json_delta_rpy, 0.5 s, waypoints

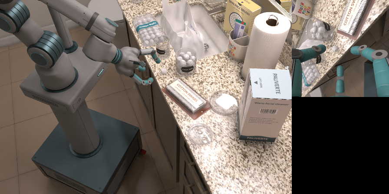R 410 141 96, 43 52 -74, -45 -59 -67, 72, tips 0 -53 179, 36 21 179, -36 21 179. Camera 858 -627 1036, -33 53 -78, 89 44 -8

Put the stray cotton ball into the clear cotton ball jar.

{"arm": {"position": {"x": 0.9, "y": 63.9, "z": -32.4}, "rotation": {"roll": 7.5, "pitch": -4.5, "yaw": -2.8}, "grip": 0.24, "thumb": {"thumb_x": 0.0, "thumb_y": 14.3, "thumb_z": -1.0}, "index": {"index_x": -11.8, "index_y": -6.3, "index_z": -2.0}, "middle": {"middle_x": 11.7, "middle_y": -6.3, "middle_z": -2.0}}}
